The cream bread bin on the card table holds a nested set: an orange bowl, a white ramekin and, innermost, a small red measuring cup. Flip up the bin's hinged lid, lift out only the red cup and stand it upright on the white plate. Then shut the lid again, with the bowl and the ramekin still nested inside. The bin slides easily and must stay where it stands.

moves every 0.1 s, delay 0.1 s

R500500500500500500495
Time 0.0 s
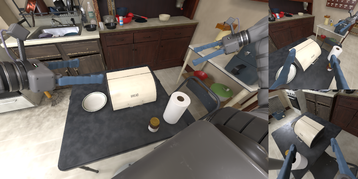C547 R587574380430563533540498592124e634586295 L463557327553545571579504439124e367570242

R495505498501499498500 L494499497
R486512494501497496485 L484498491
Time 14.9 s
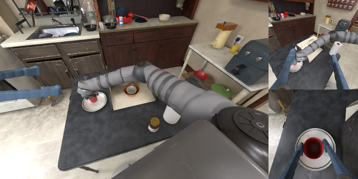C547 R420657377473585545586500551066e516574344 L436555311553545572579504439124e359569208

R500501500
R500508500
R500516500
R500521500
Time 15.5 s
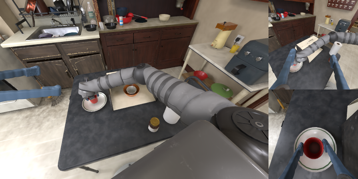C547 R420661377474585545586500551066e515576343 L436555311553545572579504439124e359569208

R500512500
R500507500
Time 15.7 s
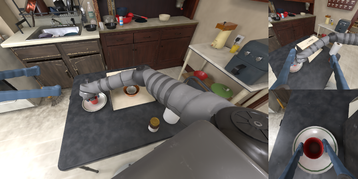C547 R420665377474585545586500551066e515579342 L436555311553545572579504439124e359569208

hold
hold
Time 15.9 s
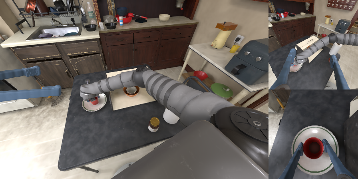C547 R420666378474585546586500551066e515579342 L436555311553545572579504439124e359569208

R500501500500500500524
hold
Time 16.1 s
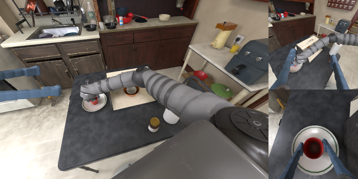C547 R420666378473585546586500551066e515579342 L436555311553545572579504439124e359569208

hold
hold
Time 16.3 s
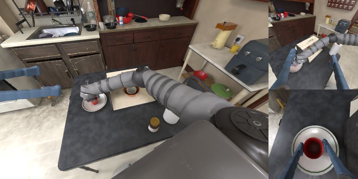C547 R420666378473585545586500551084e515579342 L436555311553545572579504439124e359569208

hold
hold
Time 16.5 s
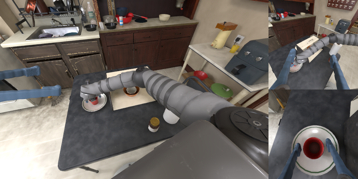C547 R420666378473585546586500551090e515579342 L436555311553545572579504439124e359569208

R500498499
R501490497
R503478495
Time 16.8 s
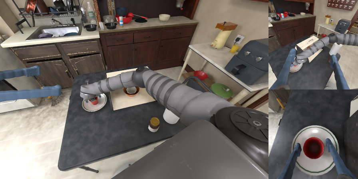C547 R420665377473585546586500551090e515579342 L436555311553545572579504439124e359569208

R505466493500499500500
R508457492501496499494
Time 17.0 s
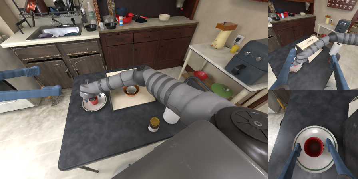C547 R421661376473585546586500551090e516576344 L436555311553545572579504439124e359569208

R511450494501491496500
R513443496502486494489
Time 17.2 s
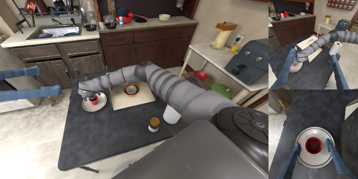C547 R422655375473585546585499553090e518573345 L436555311553545572579504439124e359569208

R515439498502482492500
R517437499502480491494
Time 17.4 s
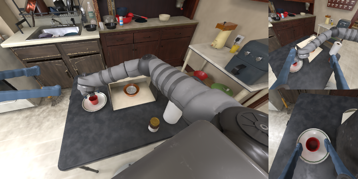C547 R424646375472585545580496559079e521567348 L436555311553545572579504439124e359569207

R520439501502478490500
R522442503502478490494e528451509
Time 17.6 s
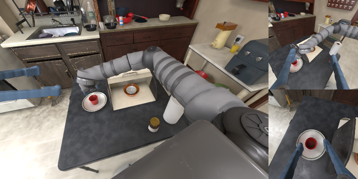C547 R427633374471586542571490570074e527555351 L436555311553545572579504439124e359569207

R527449506502478490500
R532456509502478491495
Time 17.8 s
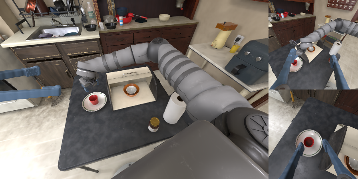C547 R431624375470587540561485578068e532548353 L436555311553545572579504439124e359569207

R538464512502478491500
R543471516502478491494
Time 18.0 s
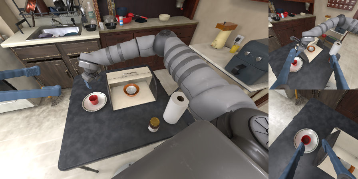C547 R437618377470588537550481585063e538542354 L436555311553545572579504439124e359569208

R549480520502478491500
R554486523502479490493
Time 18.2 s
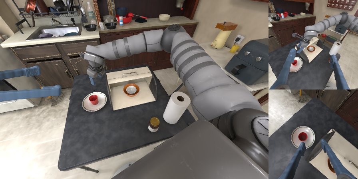C547 R445614380470589535538478590057e546539354 L436555311553545572579504439124e359569207

R558492526502479490500
R559494527503478491495
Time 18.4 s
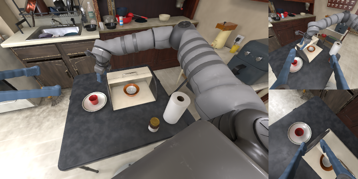C547 R454612384471590532526475593050e554537355 L436555311553545572579504439124e359569207

R560495528503478491500
R562496528503478491494
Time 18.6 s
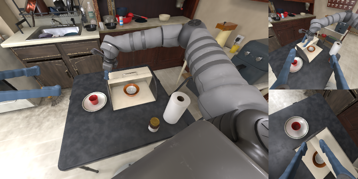C547 R464611389471591530513472595045e563536354 L436555311553545572579504439124e359569207

R561496527502478491500
R561497528502479491494
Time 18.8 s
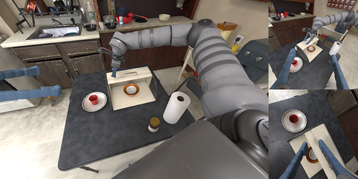C547 R473611393472592528499470595039e571536353 L436555311553545572579504439124e359569207

R560502528502480491500
R557506528502483492500
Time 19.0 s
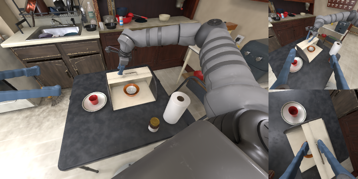C547 R483610398473593526487470594033e578536351 L436555311553545572579504439124e359569207

R548513524502488494500e526504493
R537516519e519505495
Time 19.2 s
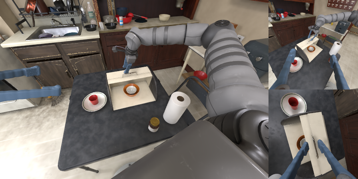C547 R492612402475593525478469593033e583537350 L436555311553545572579504439124e359569208

R522513512
R511508506500499499500
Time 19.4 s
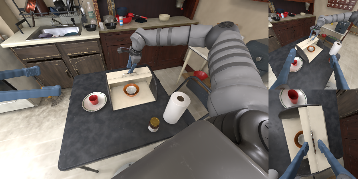C547 R497615404475594525476469592033e585538349 L436555311553545572579504439124e359569207

hold
hold
